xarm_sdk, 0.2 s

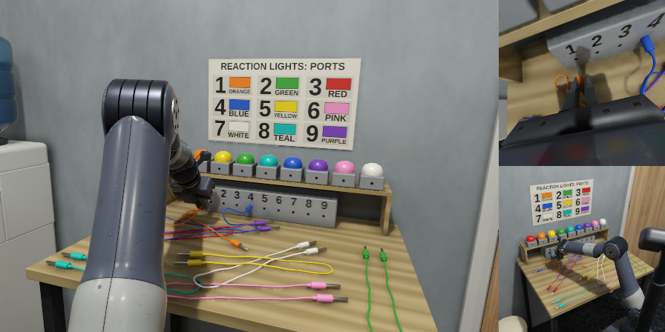R 686 176 865, 67 -1 -75, -1 -100 0, 12. Base. Camera -175 -219 1175, 94 28 -20, 29 -96 3
arm.set_servo_cartesian([686.3, 176.4, 864.9, 179.9, -41.7, -0.3])
arm.set_gripper_position(96)
base.move(0.0, 0.0, 0.0)

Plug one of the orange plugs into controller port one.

arm.set_servo_cartesian([685.8, 176.0, 864.9, 179.9, -41.7, -0.3])
arm.set_gripper_position(0)
base.move(0.2, -0.1, 0.0)
